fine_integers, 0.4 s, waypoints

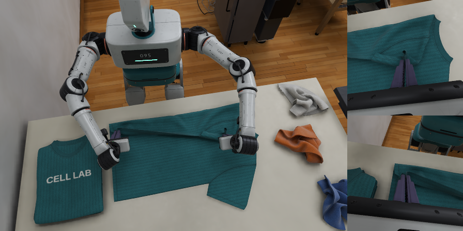R 433 -154 840, -70 -7 -71, -10 100 0, 3. L 486 337 853, -48 -5 -88, -10 99 0, 5. Base. Camera 887 98 1871, -46 1 -89, 6 100 -2
43258,-15377,84014,1170,-23649,483,324,48646,33738,85251,1347,-26343,379,483,0,0,0

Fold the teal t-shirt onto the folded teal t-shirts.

43545,-15455,83617,1202,-23679,466,121,49142,33809,84063,1354,-26458,306,404,20,0,0
